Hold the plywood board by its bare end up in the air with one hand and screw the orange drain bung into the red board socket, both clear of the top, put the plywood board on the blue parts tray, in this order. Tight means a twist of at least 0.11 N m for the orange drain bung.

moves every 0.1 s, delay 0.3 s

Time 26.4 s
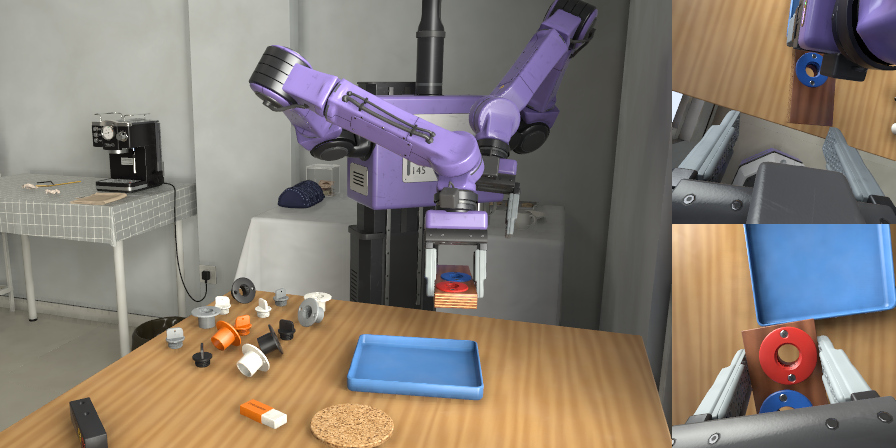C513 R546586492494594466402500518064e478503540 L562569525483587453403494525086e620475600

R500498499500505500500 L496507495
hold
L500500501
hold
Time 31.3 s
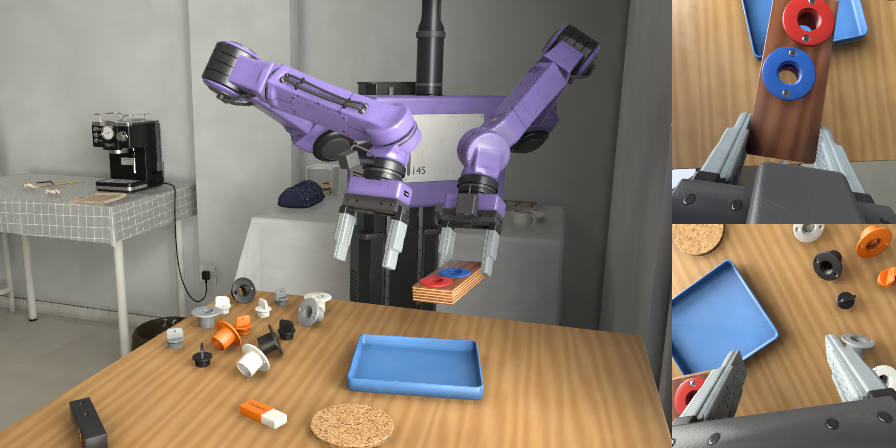C513 R505575497476591466418500557080e447503559 L554582510479588456418509556064e619493584

R453520508497510504500e469565525 L498492489498515495500
R461518507498508503500e476597526 L498493491498514496500
R467517507498507502500e487596526 L498494492499513496500e504513494
R469517507499507502500e494569527 L498494492499512496500e502514494
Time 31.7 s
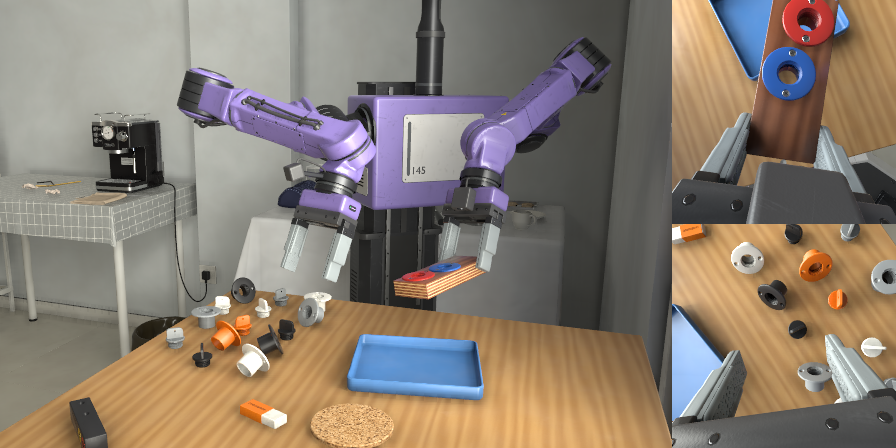C513 R485582501469589466426500568080e434520570 L552578506477589460435516574064e622499581

R467516508499507503500e496535525 L499494492499513495500
R471512506499506503500 L498492490498516495500
R477509505499505503500 L498491489498518494500
R485506503499504502500 L497492487498519494500
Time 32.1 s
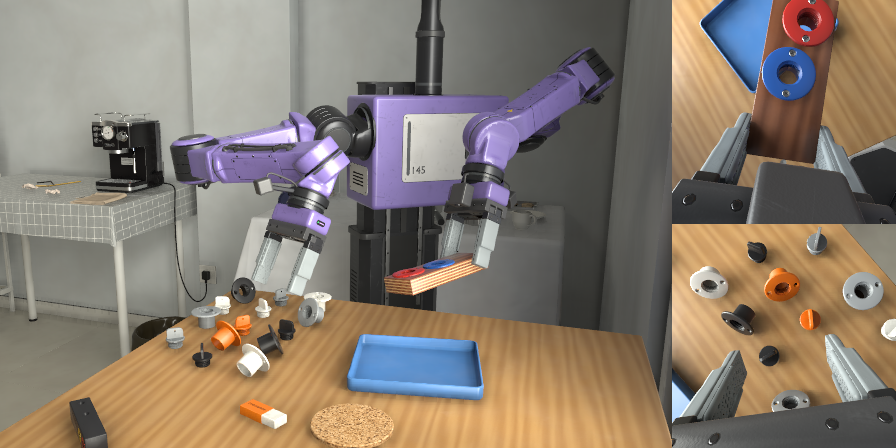C513 R473588504465588467432501574080e430548579 L552577503476590463449520584064e623504579

L498492488498518494500
L499494490498514495500
L499495494499510497500
hold
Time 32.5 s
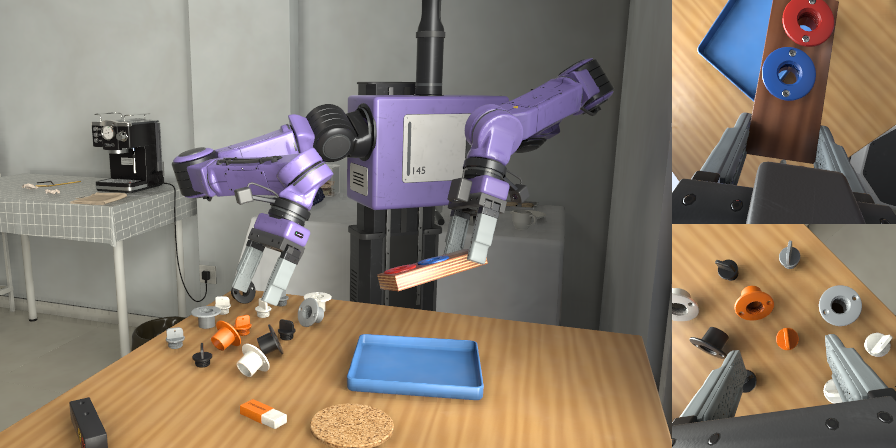C513 R466591505462587468437500577080e430551584 L551574499475591467471525592064e621509577

hold
hold
R500500500500500500460 L500499500500500500500
R500499500500500500460
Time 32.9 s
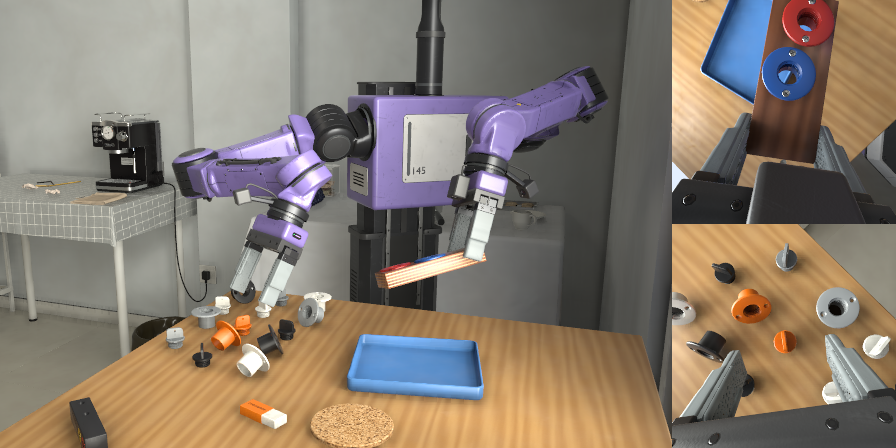C513 R465591505461586468437500578080e430551584 L550572497475592469483527595064e619510576

R500499500500500500460
R500499501500500500472
R500500501
hold
